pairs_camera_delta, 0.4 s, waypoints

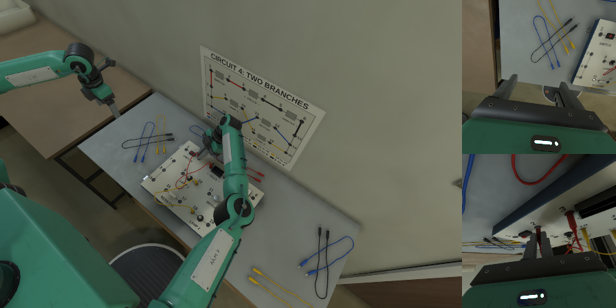R -138 6 982, -66 58 48, 38 81 -46, 10. L -465 -173 834, -6 53 84, 79 54 -28, 90. Base. Camera 898, 6 -53 -84

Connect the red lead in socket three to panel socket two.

R: position x=-3 y=+8 z=+10 rotation rx=-0.1 ry=+0.8 rz=-0.5 grip=-10 | L: position x=+0 y=+0 z=+0 | base forward=+0 left=+0 turn_left=+0.0
